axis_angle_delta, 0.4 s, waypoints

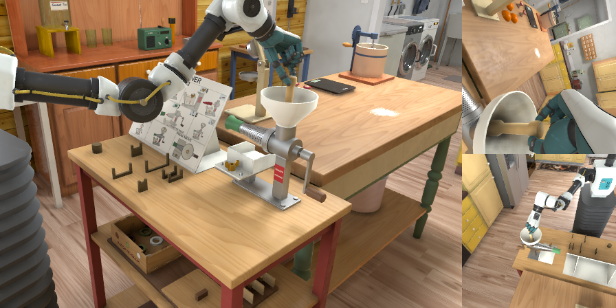R 610 -562 354, 8 -49 -87, 99 9 5, 11, tips 15 29 124, 15 67 125, 6 45 62, -11 43 56, -22 42 51. Base. Camera -293 -1032 620, 73 52 -43, 60 -80 4

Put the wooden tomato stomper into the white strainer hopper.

position: 0.0 0.0 -0.5; rotation: 0.54 -0.84 0.04 0.1; gripper: 0.0; thumb: 0.2 1.6 -0.5; index: 0.2 -1.7 -0.5; middle: 0.0 -0.1 0.1; ring: 0.0 0.0 0.0; little: 0.0 0.0 0.0
base: 0.0 0.0 0.0
